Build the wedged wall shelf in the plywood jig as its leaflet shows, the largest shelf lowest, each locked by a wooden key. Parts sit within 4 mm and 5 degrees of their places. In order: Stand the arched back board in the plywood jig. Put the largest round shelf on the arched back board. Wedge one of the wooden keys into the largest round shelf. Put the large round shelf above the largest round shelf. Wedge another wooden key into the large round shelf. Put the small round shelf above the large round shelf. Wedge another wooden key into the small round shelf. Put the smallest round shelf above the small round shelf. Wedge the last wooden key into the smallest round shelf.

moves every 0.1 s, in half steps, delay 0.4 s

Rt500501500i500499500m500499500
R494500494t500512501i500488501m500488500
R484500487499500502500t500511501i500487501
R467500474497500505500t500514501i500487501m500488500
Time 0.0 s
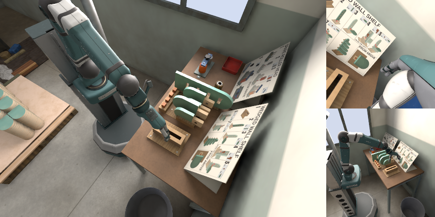C560 R491661315500600501571500430096t515488623i521606624m504606625e408575389

R449500457495500508500t500513500i500488500m500488500
R432502444494502513500t500513500i500489500m500488500
R421502439494502513500t500512500i500490500m500488500
R413502439493502514500t500512500i500489500m500488500
R410502441493502514500t500510500i500488500m500488500
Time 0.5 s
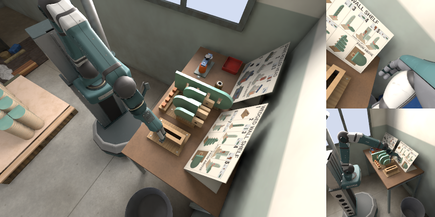C560 R484661309497600498571501429072t515504625i521589626m504591625e408575388

R406502443495502516500t500509500i500488500m500488500
R403502447496500517500t500508500i500494500m500495500
R402502453496500517500t500503500i500496500m500495500
R400504456497502515500t500503500
R396504461497502515500t500503499i500496499m500497499
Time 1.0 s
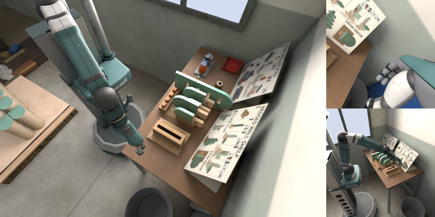C560 R463662295485599493569506428036t515520624i521571626m504572625e405575387

R394504465497500515500t501511498i500492498m500496499
R393502471497500515500t500501500i500501500m500499500
R391502477499500516500i500503501m500501501
R391502481500500514500
R390504486500500514500m500501500
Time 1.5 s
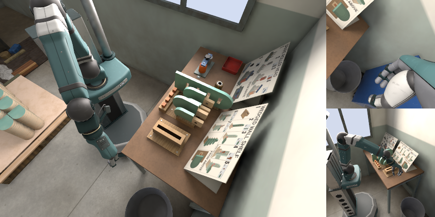C560 R438663284472596491567513427023t515528624i521565625m504567625e403575385

R392504489502500516500
R399502494503500514500
R420502495502500511500
R442502498
R465500499499500504500
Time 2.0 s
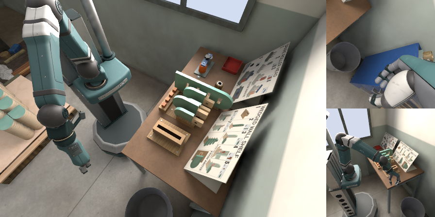C560 R413663280461592491565521427026t515527624i521567626m504567625e400575385

hold
hold
hold
hold
B500500502
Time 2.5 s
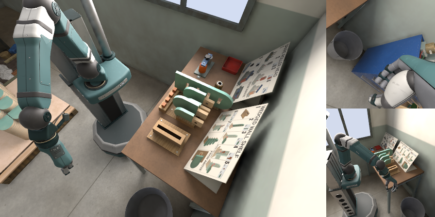C560 R398664280454589492564526427026t515526624i521567626m504567625e398575384

B501500506
B501500513
B501500520
B502500526
R502500501 B503500532
B504500539
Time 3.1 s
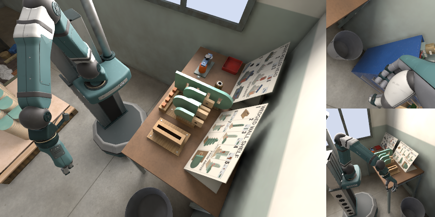C560 R400664279454589491565526428026t515526624i521567626m504567625e399575384

B504500545
B504500550
B504500555
B505500560
B505500565
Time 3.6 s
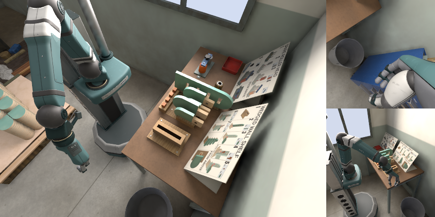C560 R415664281456589486572526436026t515526624i521567626m504567625e402575385

R502500501 B506500569
B506500573
B507500577
B507501581
B507501583
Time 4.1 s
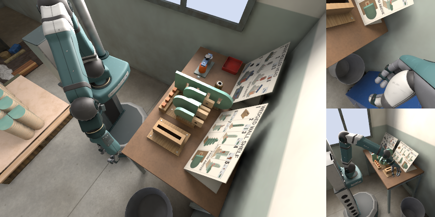C560 R447664290460589476585526455026t515526624i521567626m504567625e410575388

B507501585
B507501586
R502500501 B507501588
B508501588
B508501589
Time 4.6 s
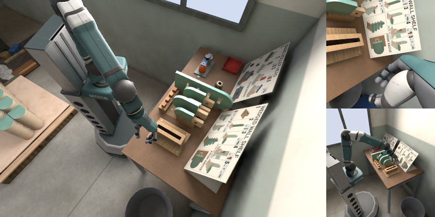C560 R482664310469589466595526481026t515526624i521567626m504567625e418575393

B507501589
B507501589
B507501587
B507501585
B507501582
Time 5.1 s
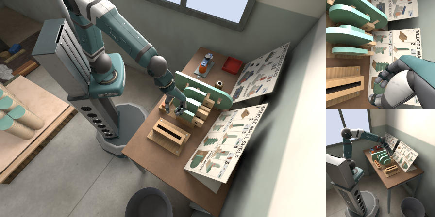C560 R510664340480589458596526509026t515526624i521567626m504567625e424575400

B507501580
B506501577
B506501574
B506501570
R500500500 B506501565
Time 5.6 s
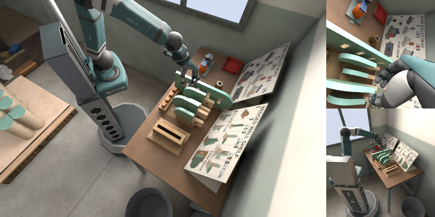C560 R530664383495589454587526541026t515526624i521567626m504567625e429575412

B505501561
B504500556
B504500551
B504500545
B503500540
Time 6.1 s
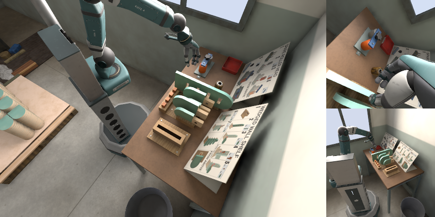C560 R534664414506589454576526560026t515526624i521567626m504567625e430575419

R501500498 B502500534
B502500528
B502500521
B501500514
B500500507
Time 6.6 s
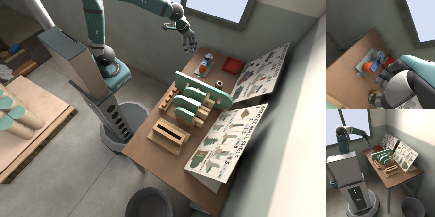C560 R533664439514589456564526572026t515526624i521567626m504567625e429575426

hold
R500500500
hold
hold
B498500500
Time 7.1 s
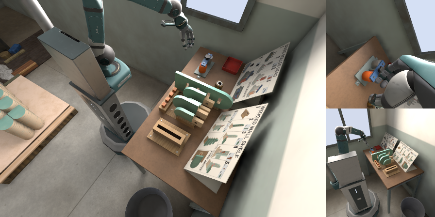C560 R532664445516589456561526575026t515526624i521567626m504567625e429575427

B491500501
B481500502
B471500503
B462500504
B453500505
B445500506
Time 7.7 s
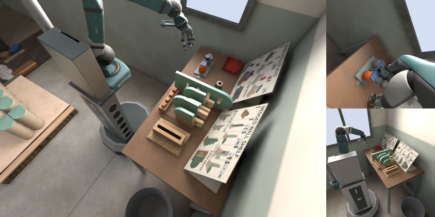C560 R531664444516589456561526575026t515526624i521567626m504567625e428575426

B439499506
B434499506
B431499505
B429500504
B429500504
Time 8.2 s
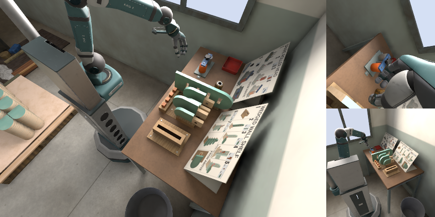C560 R517664425516589457560526576026t515526624i521567626m504567625e412575404

B430500505
B432499506
B436499505
B441500503
B448500502
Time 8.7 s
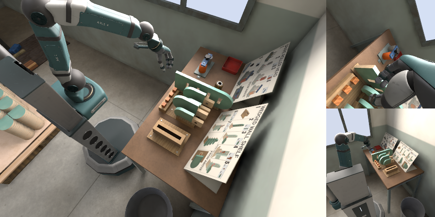C560 R496664398517589457558526577026t515526624i521567626m504567625e391575374

B456500503
B465500503
B475500502
B485500502
hold
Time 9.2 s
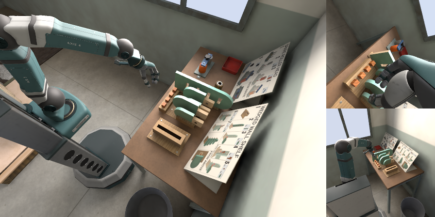C560 R478663373518589457557526578026t515526624i521567626m504567625e375575349

hold
hold
hold
hold
hold
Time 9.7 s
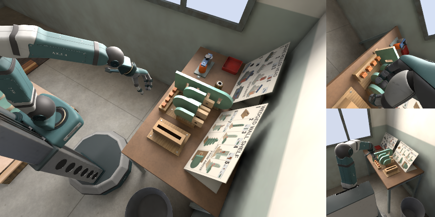C560 R473664367518589457556526578026t515526624i521567626m504567625e371575343

R511502505
R526506512501498498500
R547512523502498494500
R566516534504498491500
R580520542504496491500
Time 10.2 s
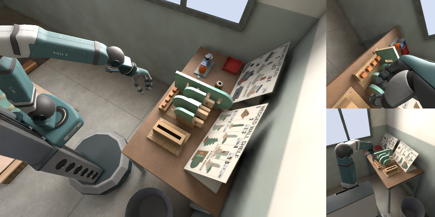C560 R474664367518589457557526578026t515526624i521567626m504567625e372575344

R589522546504496491500
R591522547503496488500
R591522547503496488500
R590522549505498489500
R592524550505498489500
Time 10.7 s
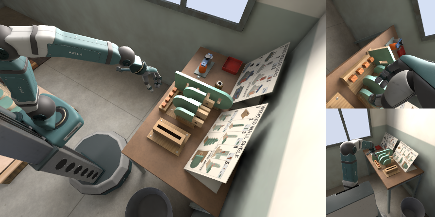C560 R489667374524588459556522580026t515526624i521567626m504567625e387580349

R591524547504498486500
R591522547504498486500
R590520549503498488500
R590522549505498489500
R585522546505498489500
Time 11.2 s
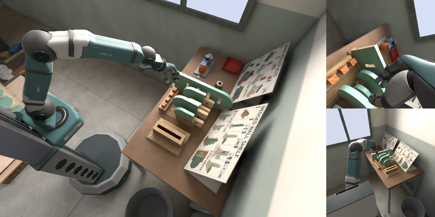C560 R514673386532587463556514582026t515526624i521567626m504567625e407592356

R576518540505498489500
R557512530504498491500
R537508520
R517502511501498496500
hold
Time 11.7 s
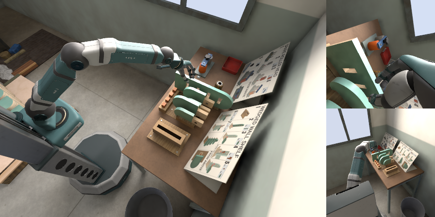C560 R537679398540585466556506583026t515526624i521567626m504567625e423610362

hold
R500500500
R502502501
R506508499
R510518495501502498500
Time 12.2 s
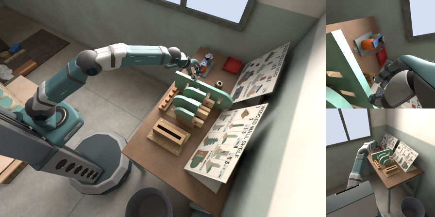C560 R544680402544584467555504583026t515526624i521567626m504567625e426615364

R520534487
R528546483498502499500
R532556480
R531556482498502499500
R527550484
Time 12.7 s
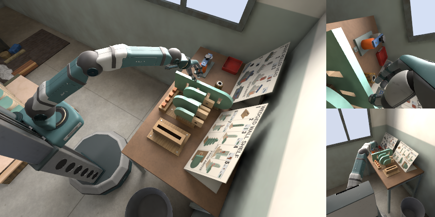C560 R545683401544584468556503583026t515526624i521567626m504567625e428619364

R523540486498502499500
R519530489
R513522492
R506512494
hold
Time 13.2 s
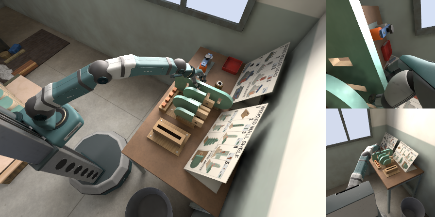C560 R553696396544583465557504582026t515526624i521567626m504567625e434632363

hold
hold
Rt501513500i500490500m500488500
hold
Rt501511500i500490500m500489500
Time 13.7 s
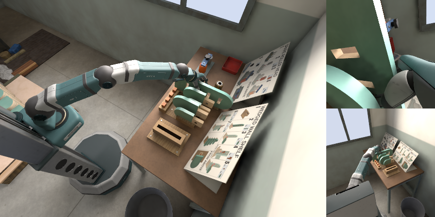C560 R555700395544583465558504582026t515526624i521567626m504567625e435635363

Rt501513498i500490498m500489498
Rt502520496i500487497m501485496
Rt502528492i499485496m501485495
Rt502532489i498484495
Rt501531489i498483494
Rt500531489
